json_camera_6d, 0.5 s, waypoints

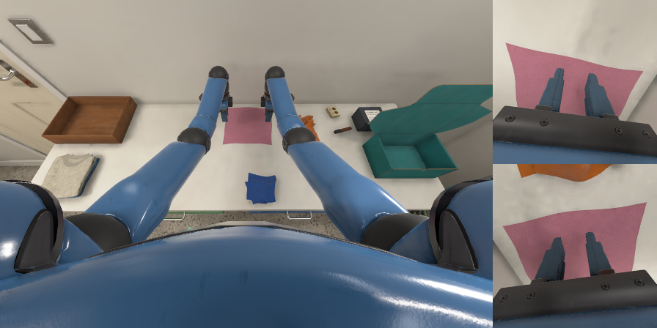R 113 -248 855, 0 46 89, 0 89 -46, 33. L -110 -248 854, 0 46 89, 0 -89 46, 33. Base. Head 0 63. Camera 722, 0 -46 -89
{"right": {"position": [0.113, -0.248, 0.855], "rotation": [1.000, 0.003, 0.004, -0.001, 0.889, -0.459], "gripper": 0.033}, "left": {"position": [-0.110, -0.248, 0.854], "rotation": [-1.000, -0.002, 0.000, 0.002, -0.890, 0.456], "gripper": 0.033}, "base": [0.000, 0.000, 0.000], "head": [0.000, 1.098]}

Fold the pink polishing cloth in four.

{"right": {"position": [0.127, -0.226, 0.912], "rotation": [1.000, 0.003, 0.004, -0.001, 0.891, -0.453], "gripper": 0.033}, "left": {"position": [-0.105, -0.225, 0.912], "rotation": [-1.000, -0.002, 0.002, 0.002, -0.889, 0.457], "gripper": 0.033}, "base": [0.000, 0.000, 0.000], "head": [0.000, 1.098]}
